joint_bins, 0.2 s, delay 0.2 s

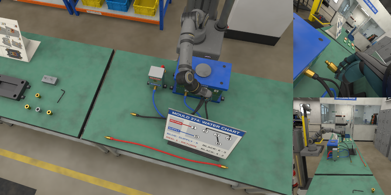R joints 14 42 25 65 28 72 -82, 552 131 201, -8 12 -99, 18 98 10, 8, tips 13 26 104, 19 48 105, 2 46 106. Torso joints 582. Base. Camera 1067 21 1268, -37 -17 -91, -27 96 -7

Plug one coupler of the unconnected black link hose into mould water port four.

114 150 127 100 120 140 124 0 128 128 128 128 128 128 128 128 128 128 128 128 128
